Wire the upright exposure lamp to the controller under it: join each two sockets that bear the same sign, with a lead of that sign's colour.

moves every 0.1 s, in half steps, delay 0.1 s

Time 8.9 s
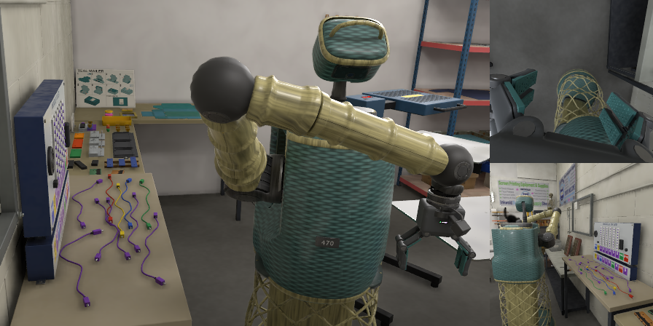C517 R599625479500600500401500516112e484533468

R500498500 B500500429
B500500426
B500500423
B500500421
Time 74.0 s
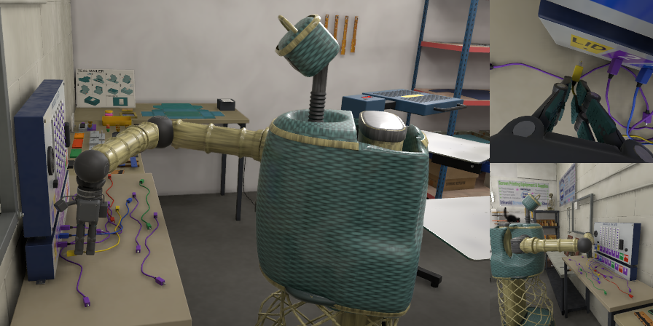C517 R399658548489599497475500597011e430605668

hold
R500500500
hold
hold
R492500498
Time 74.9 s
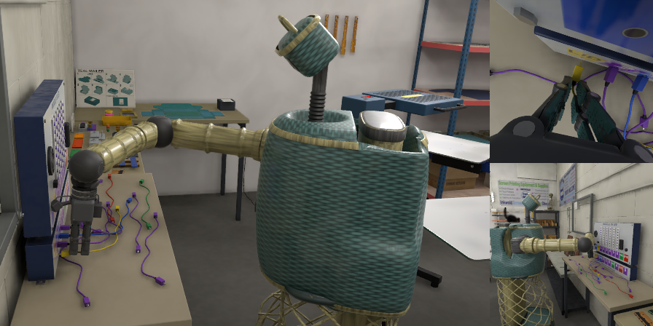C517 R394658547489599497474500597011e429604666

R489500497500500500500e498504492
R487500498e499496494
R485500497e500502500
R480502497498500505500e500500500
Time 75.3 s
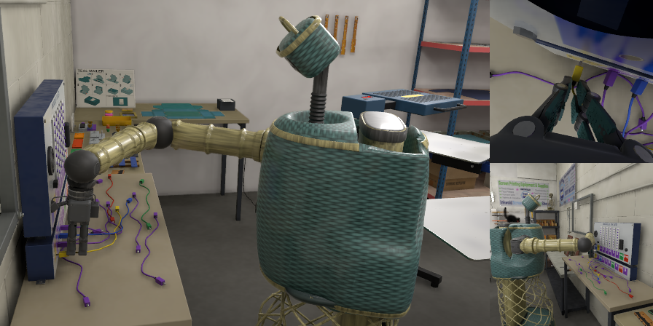C517 R394657547491600498474500597011e429605665

R477502494e500500500
R474504493e500502500
R471504493
hold
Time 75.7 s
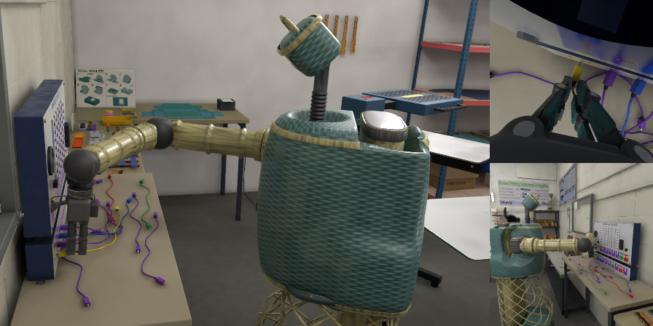C517 R393657547491600498474500597012e429605664

R472510494
hold
hold
R486510499
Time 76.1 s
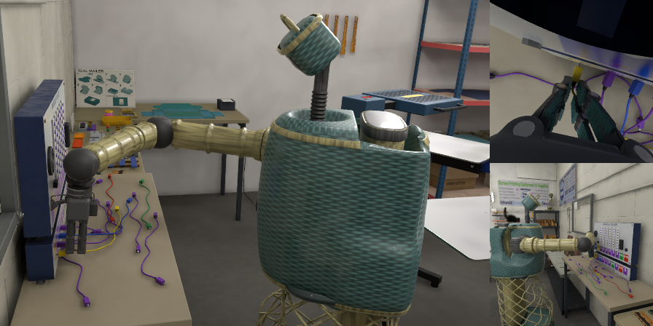C517 R393656546490599498474500597012e429604664

R498506501
R511502503499500503500
R518498504e502500508
R515496503e501506506
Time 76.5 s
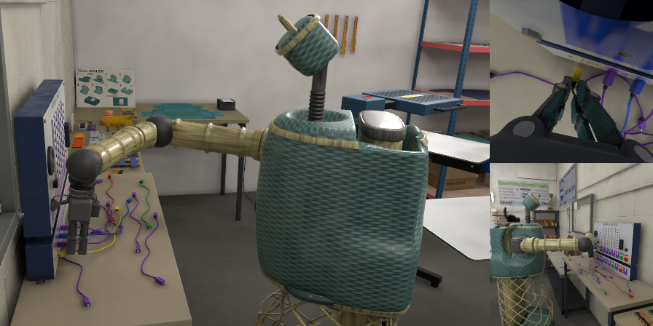C517 R395656547488599497474500597011e429603666

R507498501e500502500
R502498499499500498500
R502500499
hold
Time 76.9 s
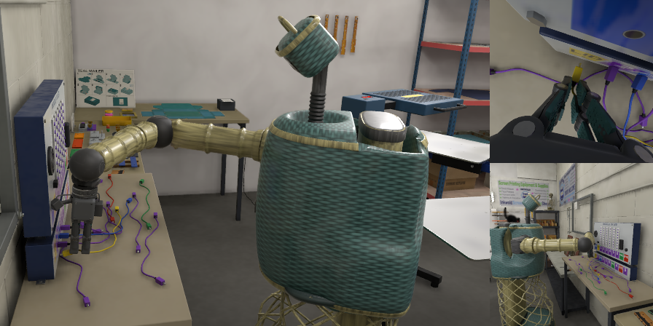C517 R396656547489599497474500597011e429604666

hold
R510494502
R521484505500498500500
R539472509500492500500e505484518
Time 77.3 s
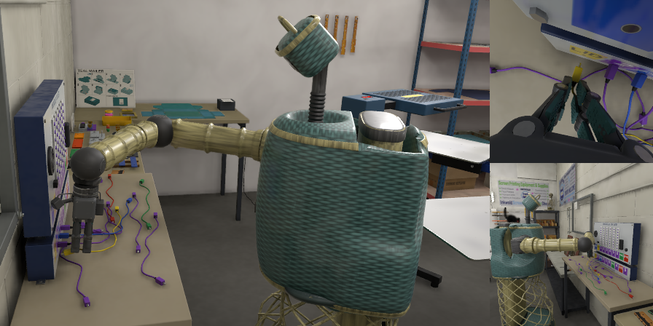C517 R398655548489599497474500597011e430603667

R554466512501482502500e506486520
R550476509499464503500e507494526
R541490505499446503500e506502524
R535498502497438504500e506510524
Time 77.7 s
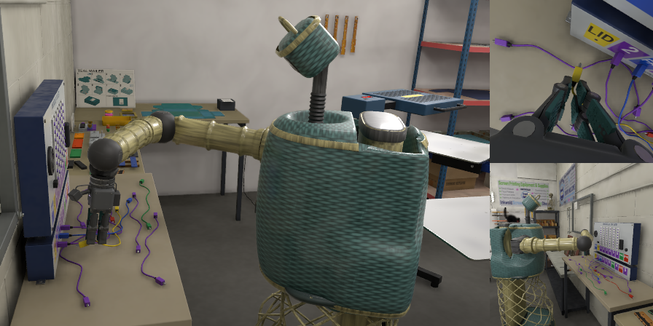C517 R408650550488599493450500587011e431601673

R532502501497436504500e506514524
R530502500495436503500e507516526
R529502498495436503500e506516520
R526502498495434503500e502522517
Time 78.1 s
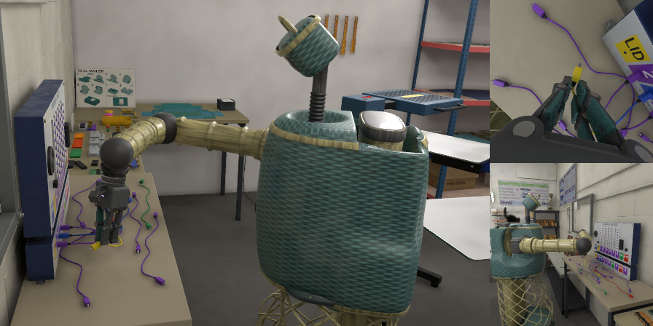C517 R415650550490598485416500554011e432604678

R525500496496434502500e503522510
R526502493496436500500e501524506
R525508491494436501500e501524506
R522524490494438501500e502534504
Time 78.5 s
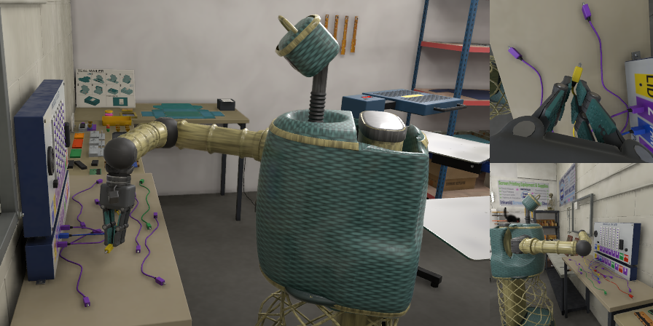C517 R420651548498598479400500509011e433609680

R519538490496444500500e500544496
R514554492497462499500e501540497
R509564495497480499500e503540501
R504550498e504534503
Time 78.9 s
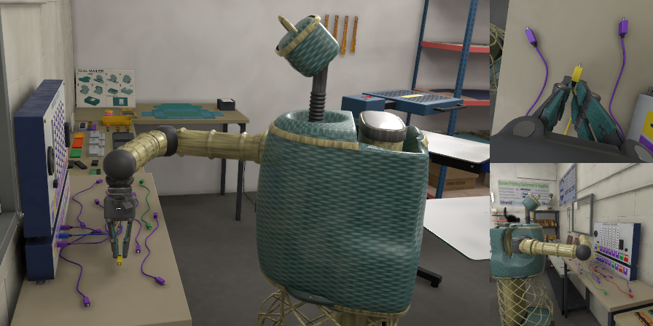C517 R423660547505597477402500480011e433616679

R500530500500498500500
R500514500
hold
hold
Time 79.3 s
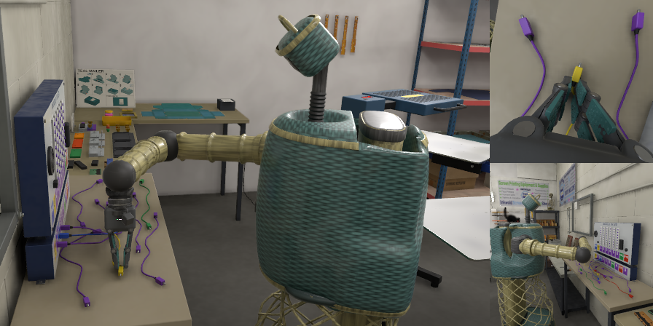C517 R423666547505597477402500478011e433620679

R500500500
R500500500500500500512
hold
hold
hold
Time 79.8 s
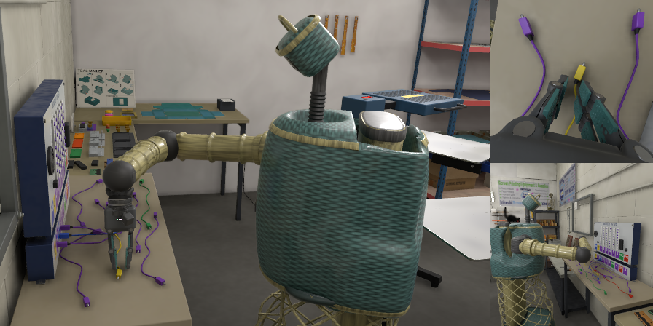C517 R423666547505597477402500478024e433620680

hold
hold
R502490499
R501480497503502501500
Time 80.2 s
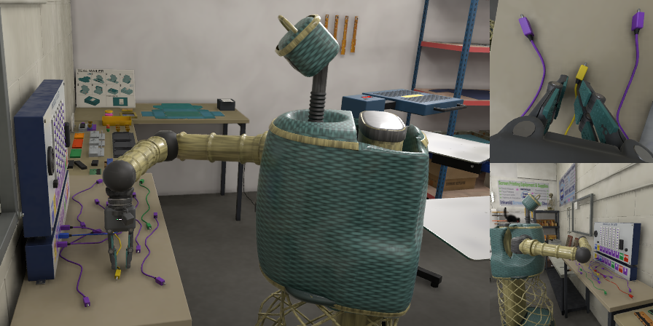C517 R423665547505597477402500478024e433620679

R499476494508512502500
R499478489515520503500e487462462
R499486489517520502500e487470464
R499498494514516501500
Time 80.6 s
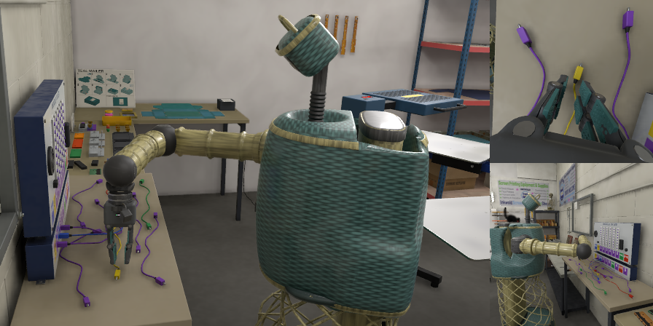C517 R423661545502599485401500490024e431613674

R501504497
R499504498503504501500
hold
hold
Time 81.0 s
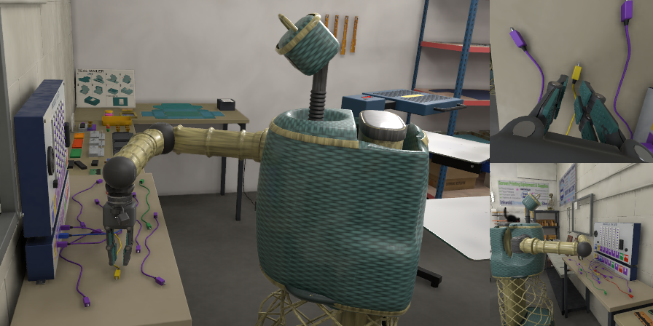C517 R423661545501599489400500494024e430611671

R502500499
hold
hold
R498506496506498499500
R499512494512496501500
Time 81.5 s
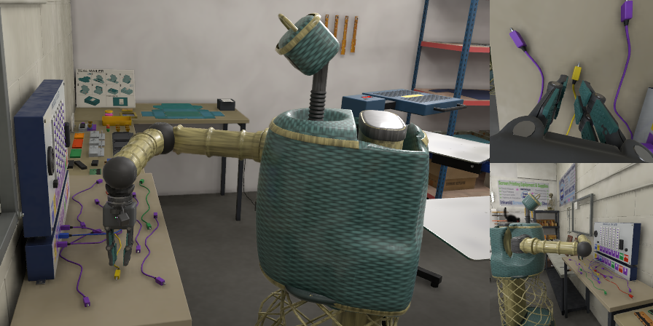C517 R423662545501599489400500494024e430611671

R498520492512494501500
R500524496510496502500e492500477
R499522498e494508485
R499514498503500501500
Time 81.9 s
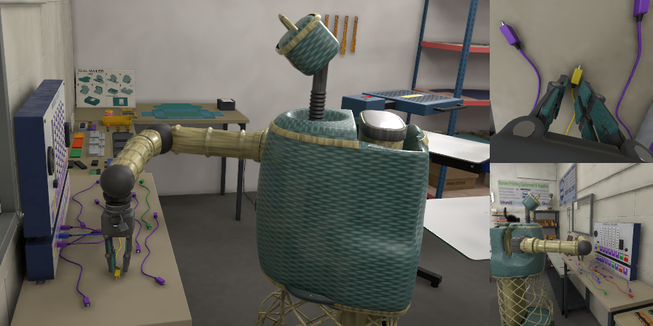C517 R423667543500600497400500491024e429610665

hold
hold
hold
R500500500500500500476
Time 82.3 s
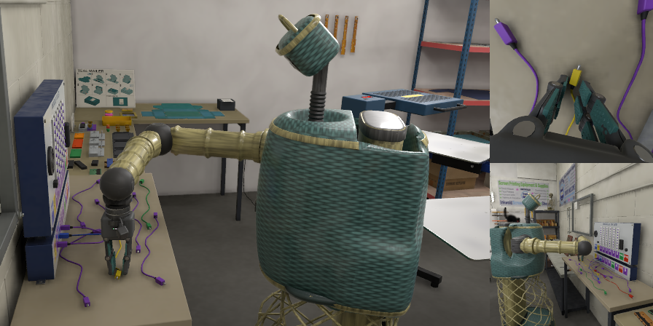C517 R423667543500600498400500491024e429610665

hold
hold
hold
hold
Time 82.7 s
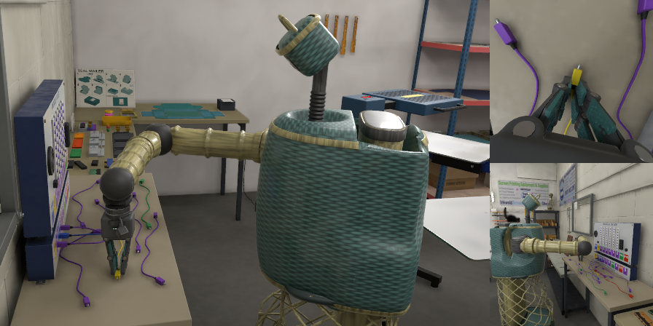C517 R423667543500600498400500491012e429610665

hold
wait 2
R500488500
R500472500
R497444504500508500500e501474502
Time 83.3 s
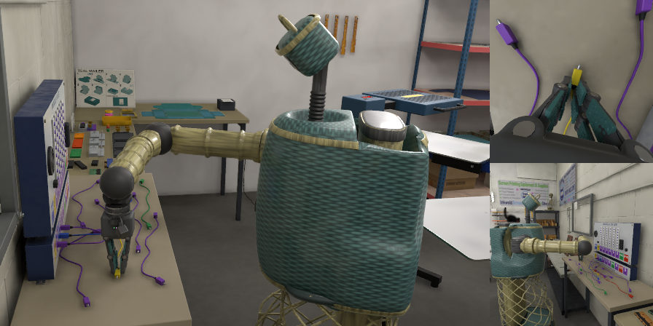C517 R423666543500600498400500491011e429610665

R494426506497520499500
R485434510496540500500e504470516
R479454516496558500500e505480518
R474476516496566500500e506486524
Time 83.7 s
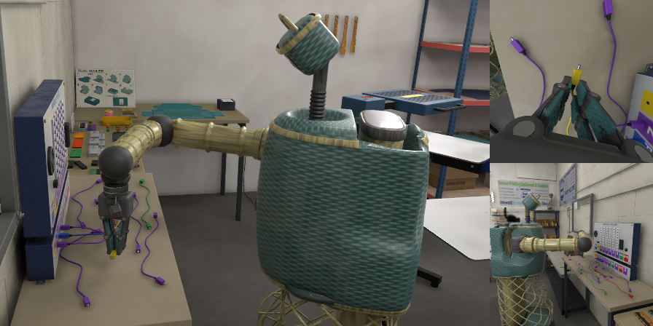C517 R420651546499600495402500518011e430603668

R474490514494568501500e506490520
R474498511495568503500e505494518
R474498511496568505500e503498510
R472500511497568504500e502496508
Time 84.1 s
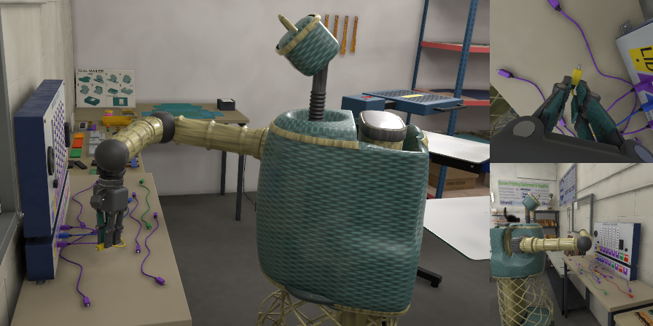C517 R414650548494600493423500564011e431601672

R471502509496568505500e502492504
R467508506496568505500e501492502
R463514504498564505500e498498492
R455526497499546503500e495510482
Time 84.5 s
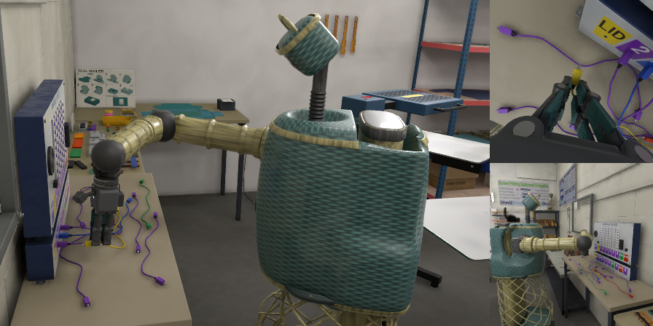C517 R408651550489599494458500591011e431600672

R452538491499526503500e494518480
R461532491499512503500e496516488
R477518494e497512490
R489510497e499510498
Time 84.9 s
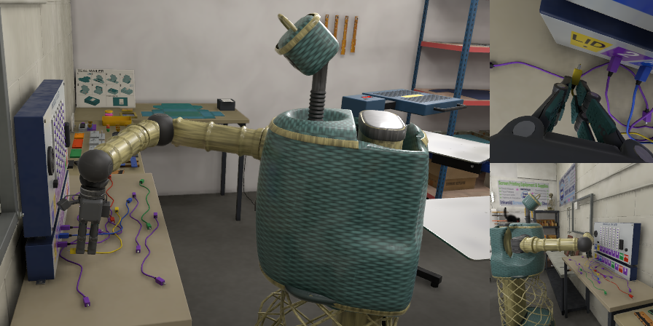C517 R399658549487599496475500597011e430603669

R495506498e500500500
hold
hold
hold
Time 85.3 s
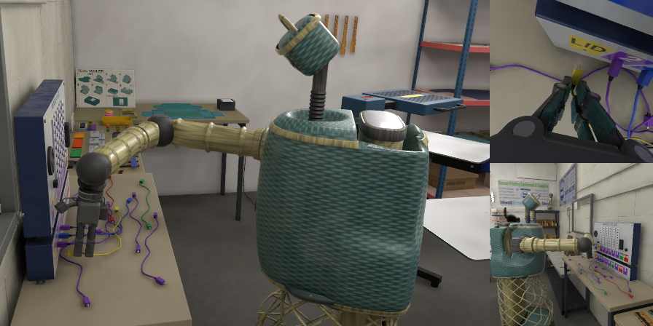C517 R398659548486599496475500597011e430603669

hold
R489498497
R479498495
R477498494e493504488
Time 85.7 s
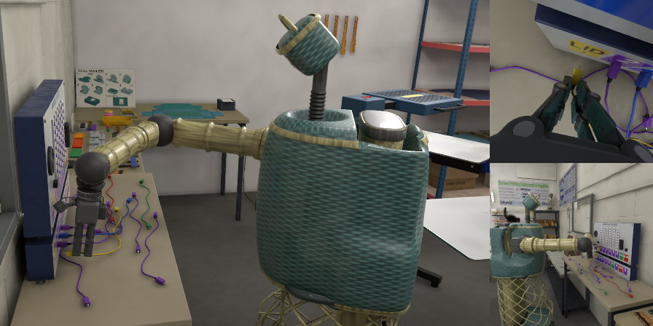C517 R396659548486599496475500597011e430603668

R481500494
R484500495
R488500495
R491500496
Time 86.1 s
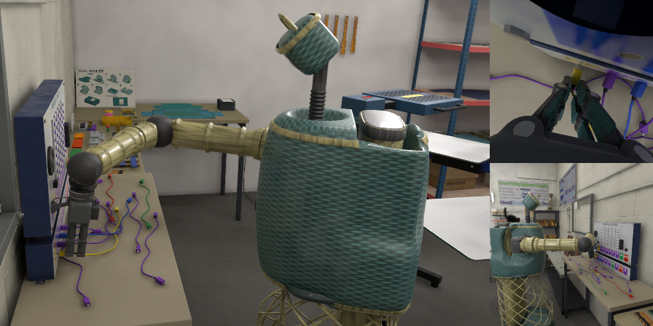C517 R392659547486599496475500597011e429604666

R490500498
R487500498499500503500
R486500496
R485500497
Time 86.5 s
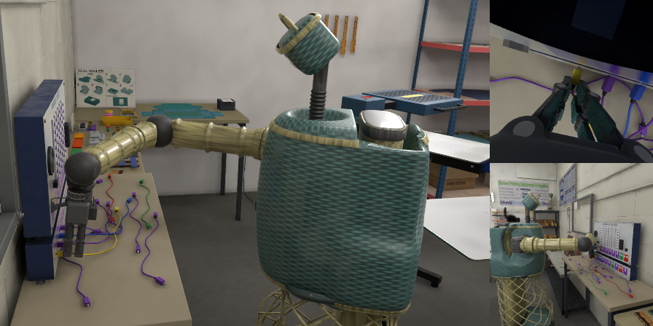C517 R391659546486599497475500597011e429603665

R485500497
hold
hold
R496502500e501508506
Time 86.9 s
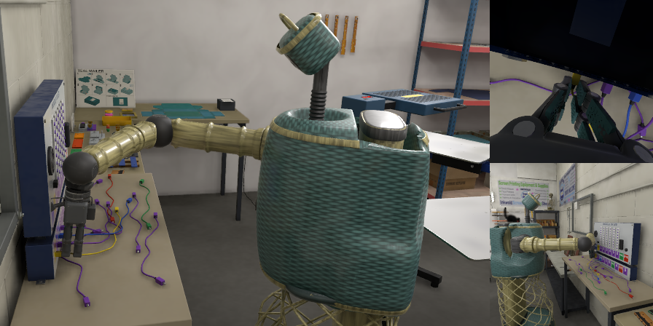C517 R391659546487599497475500597011e429603664

R503502501
R504502503
hold
hold
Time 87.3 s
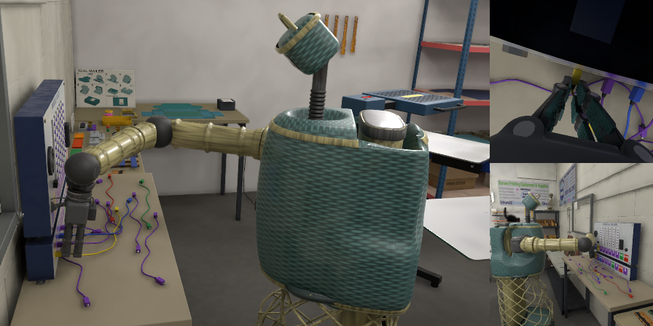C517 R391659546485599496475500597011e429604666

R500500500500500500500
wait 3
R500500500500500500512
hold
hold
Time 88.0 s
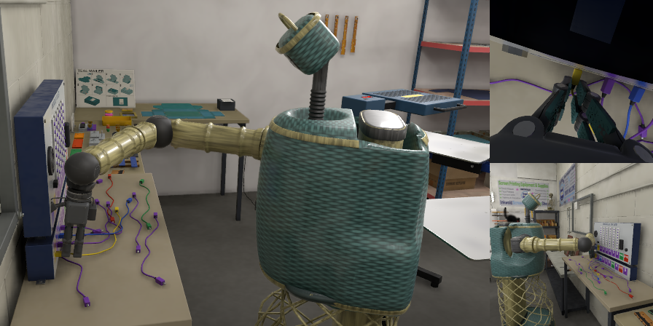C517 R391659546485599496475500597012e429604665

hold
R502498499
hold
hold
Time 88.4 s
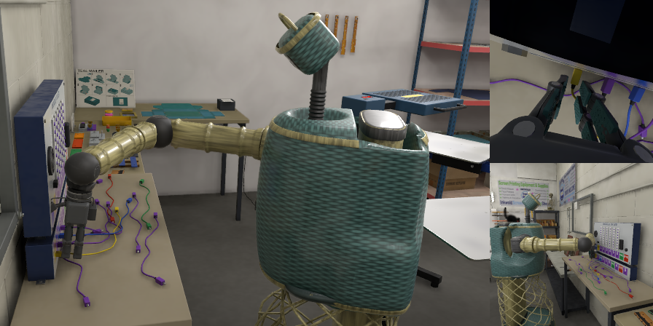C517 R391659546485599496475500597024e429604666

R500500500
hold
R504498503
R514490504
R529478512500504500500
R544466527500510500500e509480534
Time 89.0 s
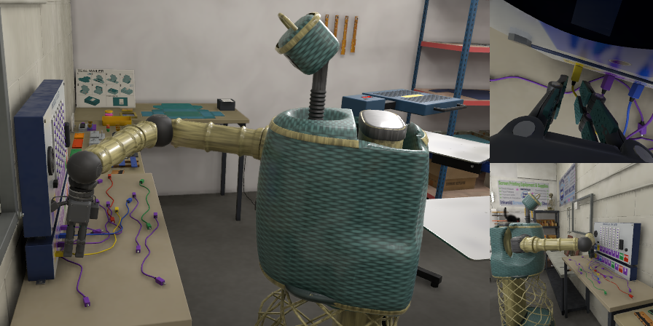C517 R394657548485599496476500597024e429602667

R550462551502522499500e514482552
R538472584501540497500e522490575
R524486609500556496500e529492589
R515496621500564496500e536494597
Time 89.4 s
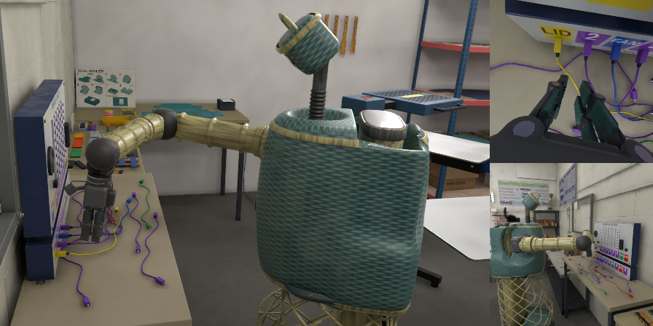C517 R401651561485599499497500600024e432599677

R509498624500566496500e540500597
R506498622500568496500e544502595
R504500622500568496500e547504593
R502502623500566496500e551498588
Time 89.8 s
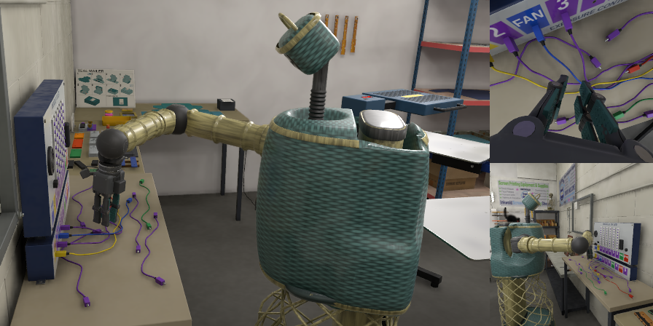C517 R403650590489599505549501587024e443599702

R500504624500564496500e557504590
R499506623500564496500e559508586
R497506622498564496500e561508581
R496512620499562498500e564512577
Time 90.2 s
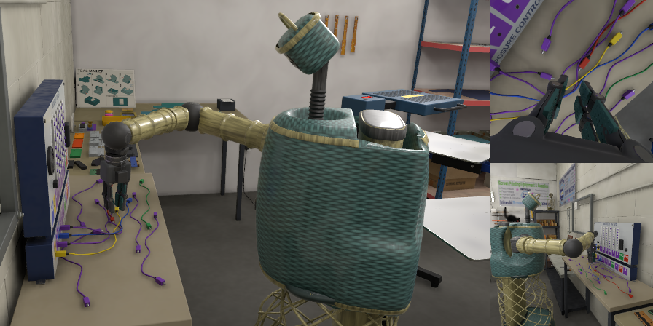C517 R403651613494600508580500560024e453600717

R496514620499560498500e569510574
R498518619499560498500e569514570
R497516617499558498500e569510565
R498516615497556499500e571508562
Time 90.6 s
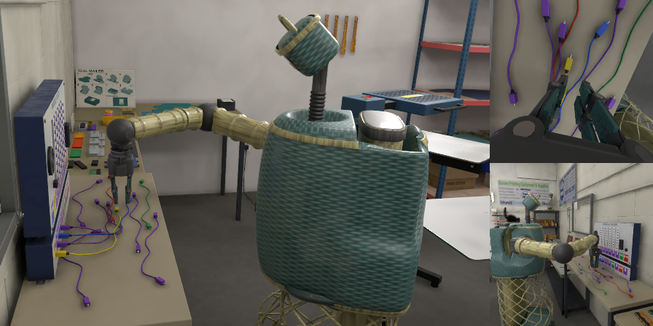C517 R403654639499600507598500518024e468603733

R498522603498550501500e567512553
R497520583500540500500e549510537
R497516558500528500500e533506523
R498516530500516500500e518508513
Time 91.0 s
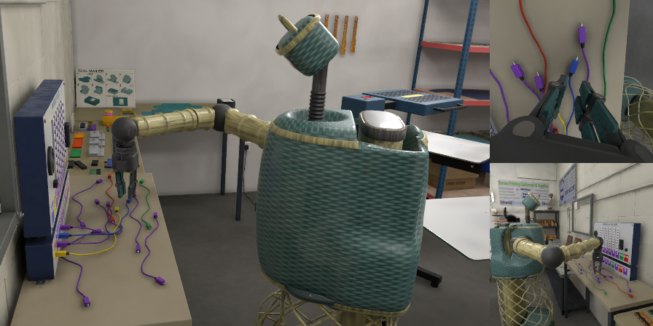C517 R402659660501600506598500483024e483605745

R500518513502508499500
R500510504
R500506500
hold
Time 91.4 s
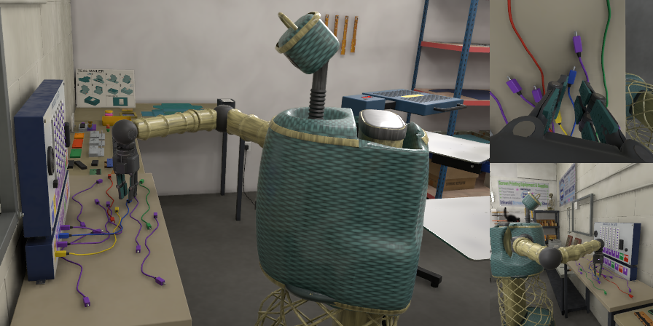C517 R402662662502600506598500479024e484606746

hold
hold
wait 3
R498500496
hold
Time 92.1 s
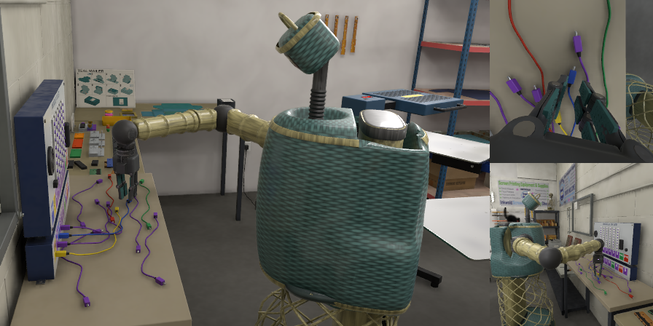C517 R402662662502600506598500479024e484606746

hold
hold
R498504496500498500500e499510498
R495510491500496500500e494516497
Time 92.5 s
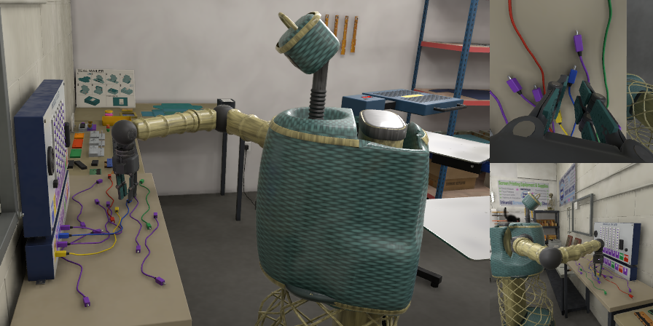C517 R402662662502600506598500480024e483607746

R494516489500494500500e493512495
R494516492e493504495
R500520496500498500500
R499512498
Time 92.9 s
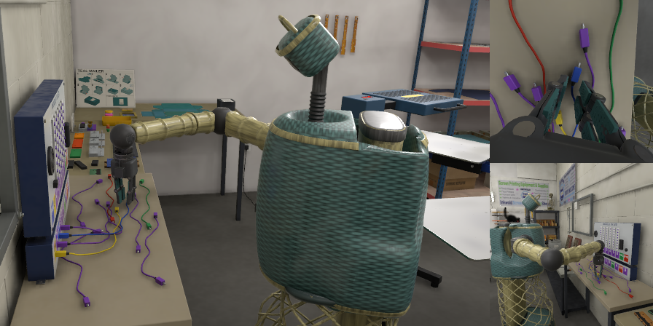C517 R401666660501600506598500482024e482609745

R500504500
hold
hold
hold
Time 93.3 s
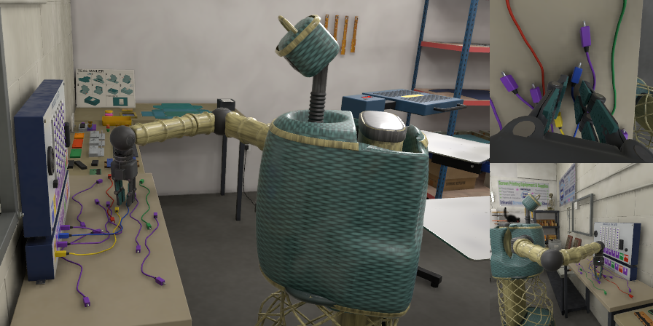C517 R401667660501600506598500483024e482609745

R500500500500500500476
hold
hold
hold
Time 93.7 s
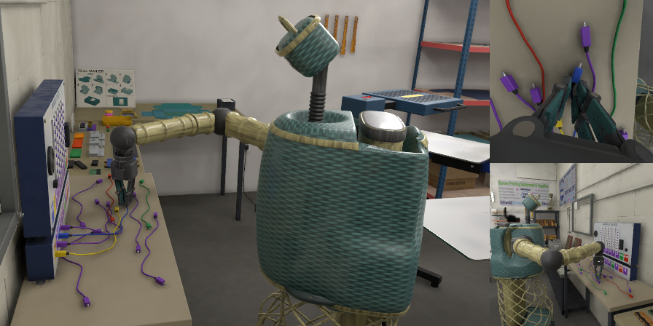C517 R401667660501600506598500483012e482609745

hold
hold
R501484497
R501470493501498502500
R503452471502486504500e485482490
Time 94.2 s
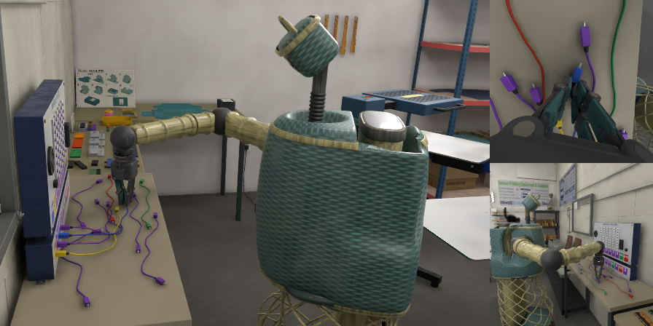C517 R401665660501600506599500483012e482608745

R506446447502474504500e474480480
R508452417502462508500e462476471
R511466397503450510500e453482462
R512468387501444511500e446486454
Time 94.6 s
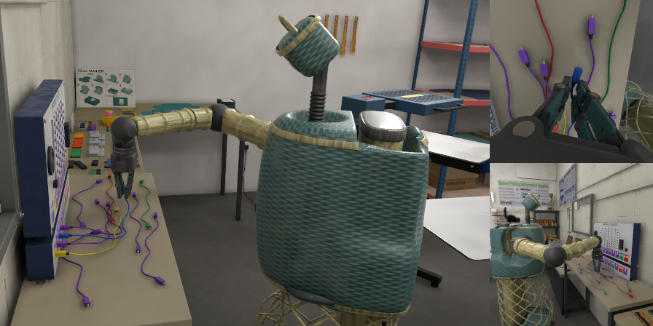C517 R402656650496600507600504500012e477604741

R511472385501444511500e449488455
R511472385499444512500e448488453
R512474387497444511500e451490451
R510470386494442510500e455492454
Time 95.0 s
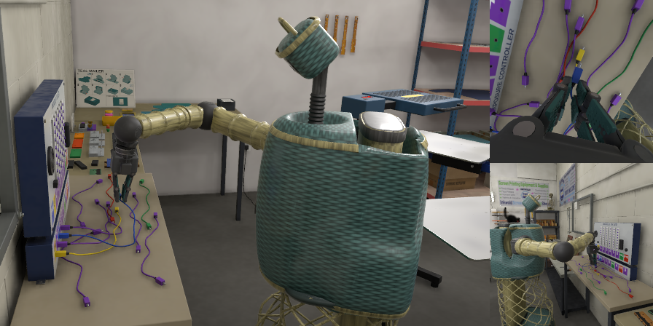C517 R404648623484599504588512546012e463600728

R510474386494440510500e456498451
R506470388492440511500e458496450
R507470385492440511500e457496444
R505470386491438509500e457498441
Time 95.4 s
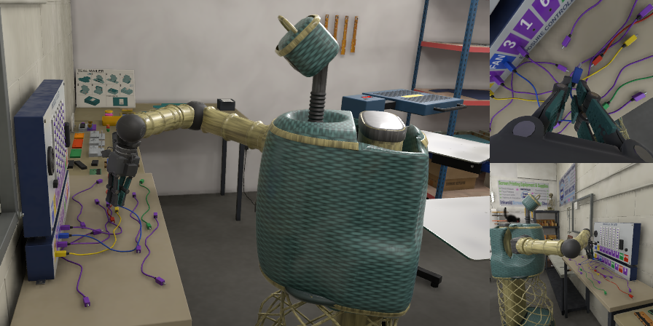C517 R406642598478597491559521578012e453599716

R502470385489438508500e459504440
R499470387488438507500e460514442
R499470387488438507500e460518437
R496472386487440505500e460516429
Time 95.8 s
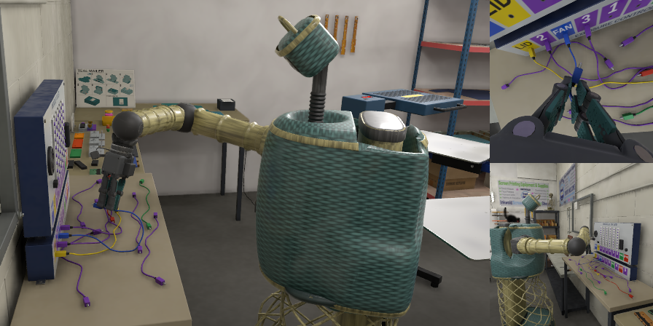C517 R407636574481595474517529594012e443601702

R490472392486442503500e462520429
R476482413489454501500e467522434
R463492436491470500500e474518443
R464504462496486500500e481514465
